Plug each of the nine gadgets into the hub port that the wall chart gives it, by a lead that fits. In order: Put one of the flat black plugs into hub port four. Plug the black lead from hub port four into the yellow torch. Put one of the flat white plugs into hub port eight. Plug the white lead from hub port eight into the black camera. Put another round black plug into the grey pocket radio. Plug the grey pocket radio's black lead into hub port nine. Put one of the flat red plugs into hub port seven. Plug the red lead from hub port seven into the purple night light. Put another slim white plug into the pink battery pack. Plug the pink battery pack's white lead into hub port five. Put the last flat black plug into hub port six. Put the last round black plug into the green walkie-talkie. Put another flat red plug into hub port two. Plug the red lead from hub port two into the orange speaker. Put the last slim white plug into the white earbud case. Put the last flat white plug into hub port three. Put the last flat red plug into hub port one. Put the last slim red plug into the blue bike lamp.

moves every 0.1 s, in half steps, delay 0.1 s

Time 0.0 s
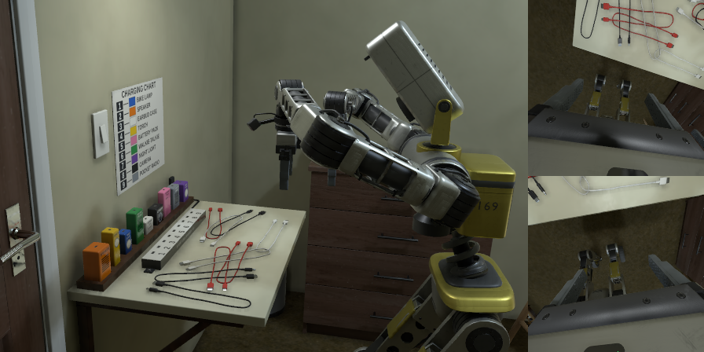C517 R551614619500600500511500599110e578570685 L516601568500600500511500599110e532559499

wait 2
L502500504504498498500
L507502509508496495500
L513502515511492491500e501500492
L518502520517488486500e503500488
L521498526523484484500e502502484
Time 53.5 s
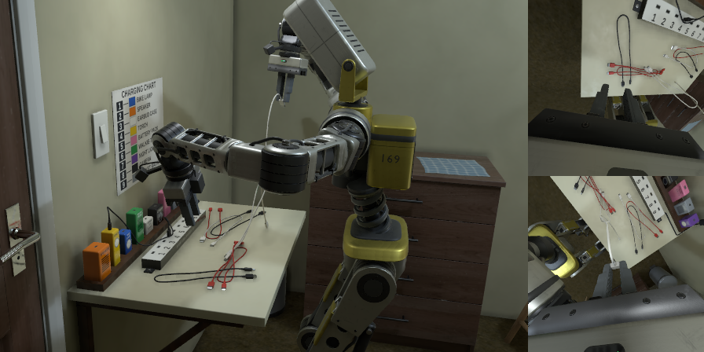C517 R514562654487598488419497558015e547539721 L462618544517593532518465592026e511568483

R447448467473508513500e491492493 L500500500
R446514479483506510500
R445572489490504505500
R445608497
R448620501498502500500e483546516
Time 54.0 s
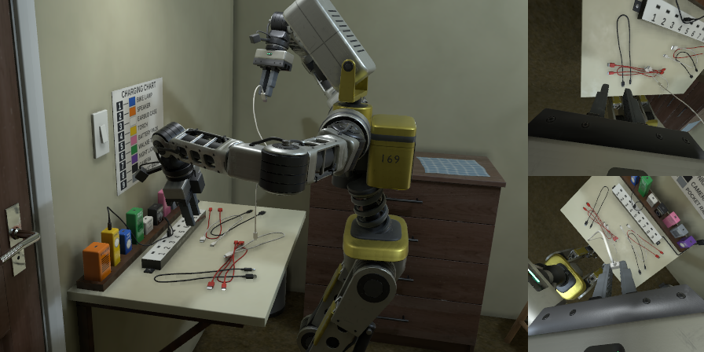C517 R500563648479594472422501563015e544540720 L462618544517593532518465592026e511568483

R446622503500508500500e483542512
R440616506500516500500e476538504
R434612508502528498500e470528497
R429608511502538498500
R427604511502542498500
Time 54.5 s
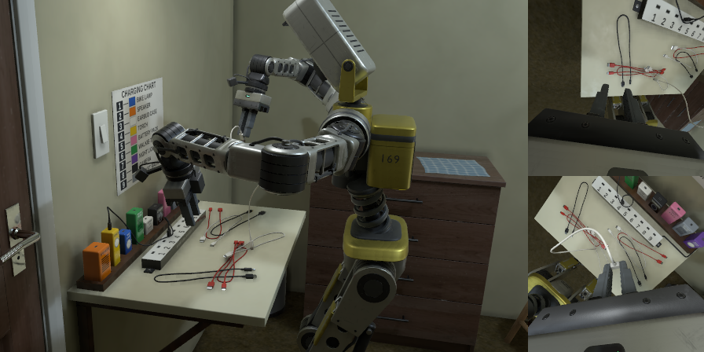C517 R484594649476594476432502573015e538550722 L462618544517593532518465592026e511568483

R425602513502544498500
R423604515502546498500
R423604515502546498500e445526469
R425604513502544498500
R425600513502544498500
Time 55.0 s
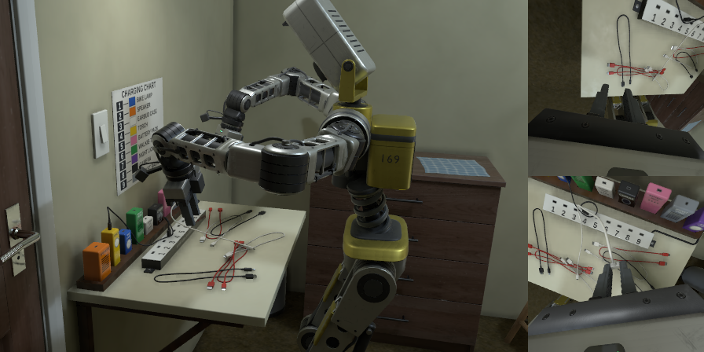C517 R465622652472595488466502594015e525558717 L462618544517593532518466592026e511568483

R427596513502546498500
R429584515502546498500
R433566512502544498500
R439548512502542498500
R455530510502532498500e470516463
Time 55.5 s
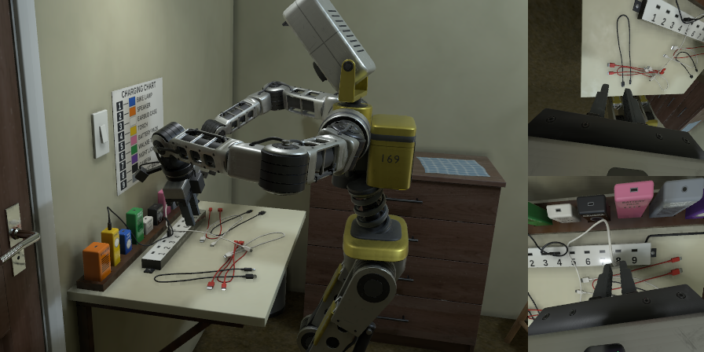C517 R446644655472596500505501600015e511569705 L462618544517593532518466592026e511568483

R471518507500522500500e484506477
R486508503
hold
R498498500
hold
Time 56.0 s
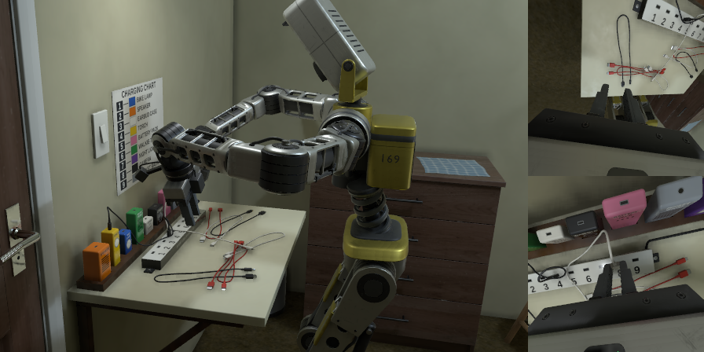C517 R441647656473596504518501598015e507571700 L462618544517593532518465592026e511568483

hold
hold
hold
hold
hold
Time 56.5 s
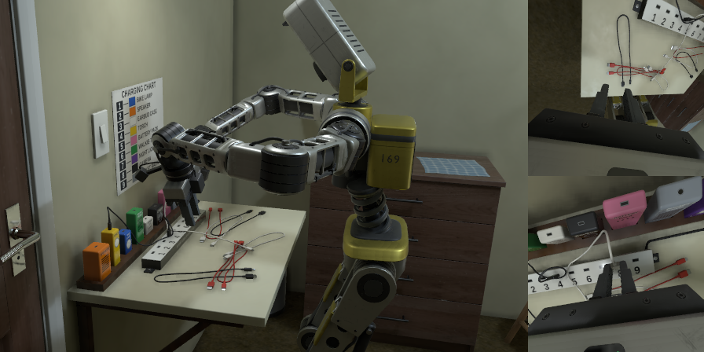C517 R441647656473596504518501598015e507571700 L462618544517593532518465592026e511568483

hold
R500504502503502506500
R502508502503502514500
R504516500506500526500
R506522499507500535500
